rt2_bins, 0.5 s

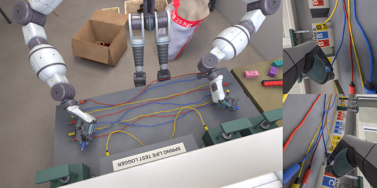R 674 -377 58, 86 -15 -49, 20 98 5, 0, tips 21 44 153, 24 73 156, 9 56 79. L 554 364 56, 41 77 -49, -90 44 -6, 0, tips 21 -44 153, 24 -72 155, 9 -55 79. Camera 966 -82 828, -57 -1 -82, 6 100 -6

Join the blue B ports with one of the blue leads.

0 116 224 148 124 129 168 254 129 130 127 128 127 127 128 128 128 139 76 146 127 127 34 255 128 123 126 129 132 126 128 128 128
